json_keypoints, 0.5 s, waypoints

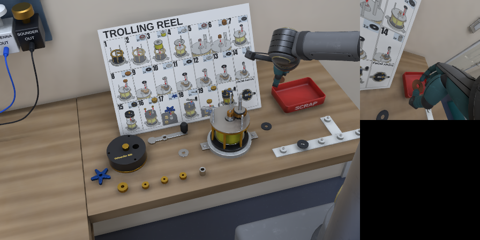R 554 -68 949, 6 6 -100, 73 -68 0, 14, tips 14 20 91, 14 57 92, 5 36 56. Base. Camera -220 350 1658, 70 -13 -70, -23 -97 -6
{"arm": {"points": [547.0, -75.6, 1068.3, 541.4, -56.4, 948.7, 566.5, -79.6, 948.7], "thumb": [14.3, 20.2, 90.5], "index": [14.1, 57.5, 91.8], "middle": [5.2, 36.5, 56.3]}, "base": [0.0, 0.0, 0.000]}

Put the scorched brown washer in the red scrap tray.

{"arm": {"points": [590.8, -167.7, 1002.5, 586.8, -150.0, 882.9, 609.4, -170.4, 883.0], "thumb": [14.1, 21.8, 89.5], "index": [15.2, 52.7, 89.8], "middle": [5.1, 36.5, 56.2]}, "base": [0.0, -0.1, 0.000]}
